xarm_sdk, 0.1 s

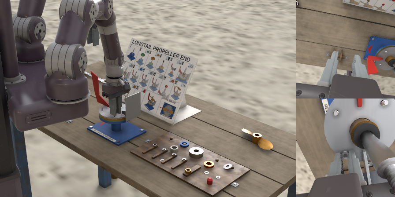R 351 100 114, 0 0 -100, 97 26 0, 15. L 401 414 307, 0 0 -100, 26 -96 0, 30. Base. Camera -368 -1420 945, 45 79 -42, 87 -50 0
right.set_servo_cartesian([351.2, 100.0, 114.1, -179.9, -0.2, 105.2])
right.set_gripper_position(134)
left.set_servo_cartesian([401.2, 414.1, 307.1, 180.0, -0.1, 15.2])
left.set_gripper_position(273)
base.move(0.0, 0.0, 0.0)

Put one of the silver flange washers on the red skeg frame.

right.set_servo_cartesian([351.2, 99.2, 112.2, -179.9, -0.5, 105.2])
right.set_gripper_position(0)
left.set_servo_cartesian([401.4, 414.0, 307.0, 180.0, -0.1, 15.2])
